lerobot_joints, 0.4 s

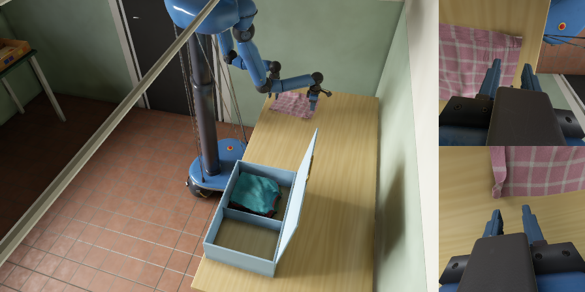R joints 10 12 83 4 -93 -151, 517 -278 94, 6 6 -100, 63 78 8, 34. L joints -50 6 92 0 -98 -86, 333 -87 98, 0 0 -100, -69 72 0, 36. Torso joints 787. Base. Camera -509 -1739 1469, 18 69 -70, 95 -32 -7
{"right_j1.pos": 10.1, "right_j2.pos": 11.9, "right_j3.pos": 83.4, "right_j4.pos": 4.0, "right_j5.pos": -92.7, "right_j6.pos": -150.9, "right_grip.pos": 36, "left_j1.pos": -50.0, "left_j2.pos": 5.9, "left_j3.pos": 92.0, "left_j4.pos": 0.1, "left_j5.pos": -97.9, "left_j6.pos": -86.3, "left_grip.pos": 38, "t1.pos": 786.9, "forward.pos": 0.0, "left.pos": 0.0, "turn_left.pos": 0.0}

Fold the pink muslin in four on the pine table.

{"right_j1.pos": 7.0, "right_j2.pos": 14.9, "right_j3.pos": 80.2, "right_j4.pos": 2.8, "right_j5.pos": -92.9, "right_j6.pos": -148.3, "right_grip.pos": 40, "left_j1.pos": -48.3, "left_j2.pos": 5.6, "left_j3.pos": 92.3, "left_j4.pos": 0.0, "left_j5.pos": -97.9, "left_j6.pos": -70.5, "left_grip.pos": 43, "t1.pos": 786.9, "forward.pos": 0.0, "left.pos": -0.1, "turn_left.pos": 0.0}
